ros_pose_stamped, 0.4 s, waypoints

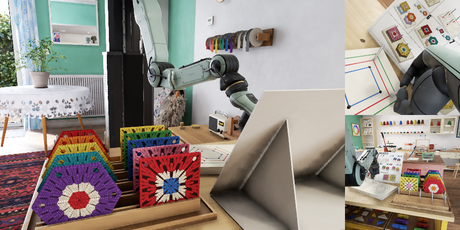R 680 106 70, 0 0 -100, 98 19 0, 0, tips 22 44 129, 25 66 131, 8 52 85, -13 49 76. Camera 1164 -453 304, -85 48 -20, 49 87 2
pose: {position: {x: 0.6803, y: 0.1060, z: 0.0698}, orientation: {x: -0.638, y: -0.770, z: 0.001, w: 0.002}}
gripper: {position: 0.0000}
thumb: {thumb_x: 0.0221, thumb_y: 0.0438, thumb_z: 0.1287}
index: {index_x: 0.0247, index_y: 0.0659, index_z: 0.1311}
middle: {middle_x: 0.0083, middle_y: 0.0524, middle_z: 0.0849}
ring: {ring_x: -0.0134, ring_y: 0.0494, ring_z: 0.0756}

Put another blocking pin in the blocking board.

pose: {position: {x: 0.6801, y: 0.1061, z: 0.0693}, orientation: {x: -0.638, y: -0.770, z: 0.001, w: 0.002}}
gripper: {position: 0.0050}
thumb: {thumb_x: 0.0220, thumb_y: 0.0390, thumb_z: 0.1288}
index: {index_x: 0.0237, index_y: 0.0737, index_z: 0.1311}
middle: {middle_x: 0.0082, middle_y: 0.0524, middle_z: 0.0869}
ring: {ring_x: -0.0134, ring_y: 0.0484, ring_z: 0.0776}
